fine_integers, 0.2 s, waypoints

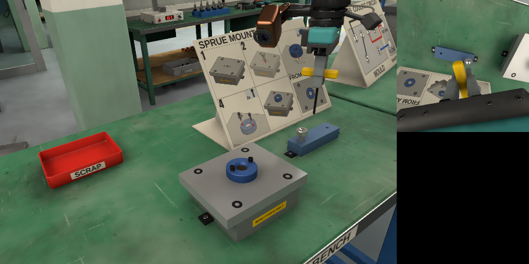R 641 -186 184, 0 1 -100, -12 99 1, 15. Camera 457 479 422, 56 -68 -48, -79 -60 -7
64056,-18614,18368,-1927,31325,99,1504

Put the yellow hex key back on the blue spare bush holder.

62819,-24618,17227,3948,31130,-35,41
